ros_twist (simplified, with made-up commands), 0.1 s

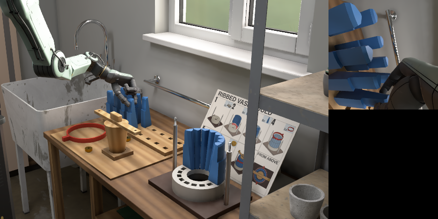R 677 45 164, -10 -64 -76, 98 -21 5, 9, tips 19 35 149, 21 74 150, 9 53 78, -13 49 70. Camera -701 -1155 814, 75 56 -35, 59 -80 0

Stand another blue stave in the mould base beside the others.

twist: {linear: {x: -0.005, y: -0.009, z: 0.062}, angular: {x: 0.00, y: 0.00, z: 0.00}}
gripper: {position: 0.000}
thumb: {thumb_x: 0.000, thumb_y: 0.000, thumb_z: 0.000}
index: {index_x: 0.000, index_y: 0.000, index_z: 0.000}
middle: {middle_x: 0.000, middle_y: 0.000, middle_z: 0.000}
ring: {ring_x: 0.000, ring_y: 0.000, ring_z: 0.000}
